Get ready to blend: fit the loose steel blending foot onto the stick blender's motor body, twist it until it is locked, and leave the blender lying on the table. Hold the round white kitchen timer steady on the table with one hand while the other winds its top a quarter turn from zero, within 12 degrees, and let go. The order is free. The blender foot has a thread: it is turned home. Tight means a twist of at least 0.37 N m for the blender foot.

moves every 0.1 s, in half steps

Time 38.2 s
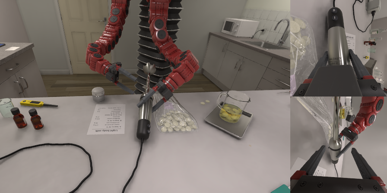C532 R491582409583528452515405471080e438559491 L504599382433566465435426484059e552562454

R443440514 L528494415492494460500
R461456510 L532492409492494455500
R479472508 L532494414491492453500
L530496419491494453500
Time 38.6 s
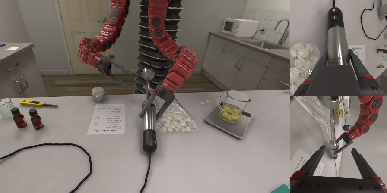C532 R484574410584528453515405472080e432557493 L508600367452579461419443485059e546554443

L530498423490492452500
L529502431491494453500
L528502433490494452500
L527502436491494453500
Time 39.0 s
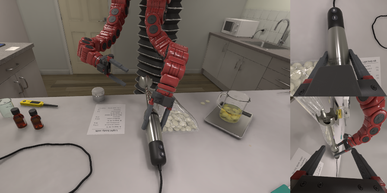C532 R483573410584527453515405472080e431557493 L513602354476586456407466484059e535548434

L528504438490494452500
L528506442491494453500
L521510452492496460500
L517514463492496466500
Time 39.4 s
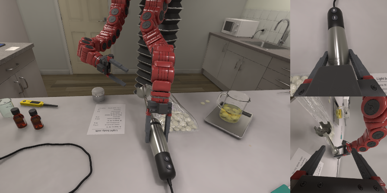C532 R483573410584527453515405472080e431557493 L517604343499587451402489482059e519544427

L512516479495498476500
L506514490497500484500
L505506497
L504502503
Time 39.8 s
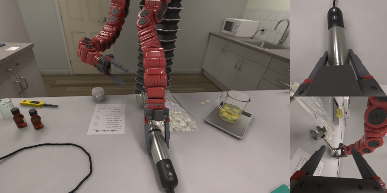C532 R483573410584527453515405472080e431557493 L518608339509586449402500481059e511543424

hold
hold
hold
hold
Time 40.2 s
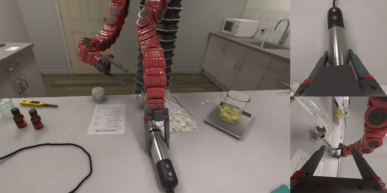C532 R483574410584527453515405472080e431557493 L518608339510586449402500482059e511543424

L500492504500500500500
hold
hold
hold
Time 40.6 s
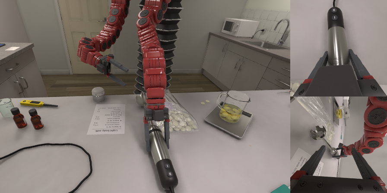C532 R483574410584527453515405472080e431557493 L518608339510586449402500482059e511543424

L500490504
hold
hold
hold
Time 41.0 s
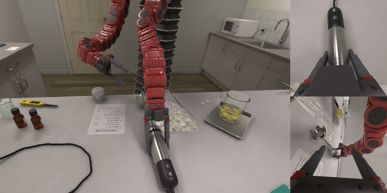C532 R483573410584527453515405472080e431557493 L518608339510586449402500482059e511543424

L500496504500500500521
hold
hold
hold
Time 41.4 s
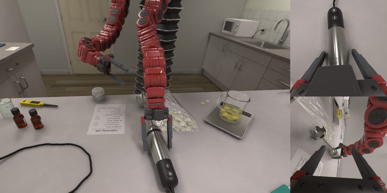C532 R483573410584527453515405472080e431557493 L518608340510586449402500482080e511543424

hold
L501500502
L503500501500498500500
L502492504
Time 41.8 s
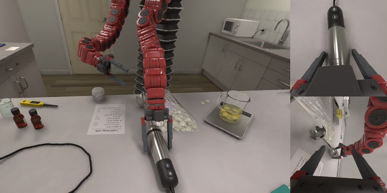C532 R483573410584527453515405472080e431557493 L518609339510586450402500481080e511542424

L501480506
L500460513
L501442520497500499500
L505428529490498498500
